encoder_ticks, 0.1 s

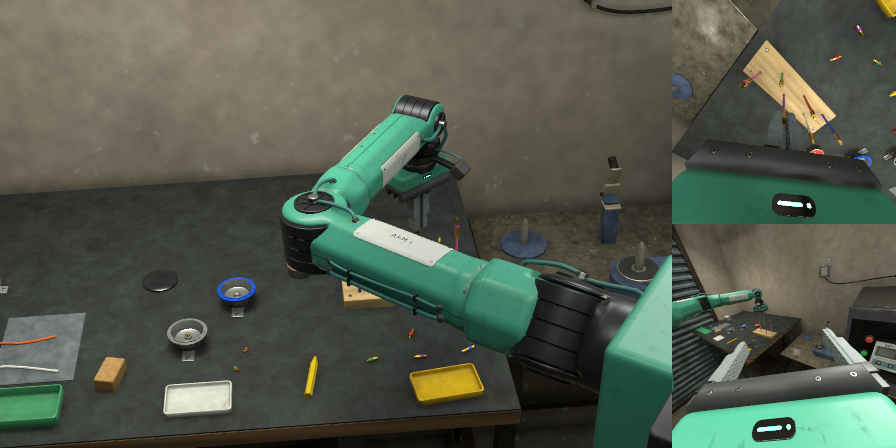R joints 29 22 -1 134 -92 73 -16, 468 -105 393, 29 96 -7, 96 -28 4, 110. L joints 49 84 -49 82 -94 89 -113, 493 692 146, 0 0 -100, -94 33 0, 6. Torso joints 654. Camera -932 -113 1280, 68 47 -57, 54 -84 -4
2377,2299,2038,3571,1000,2882,1862,110,2603,3003,1485,2975,980,3058,763,6,654

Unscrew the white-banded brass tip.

2377,2299,2037,3572,1000,2882,1863,110,2596,3002,1493,2973,979,3058,1106,0,654
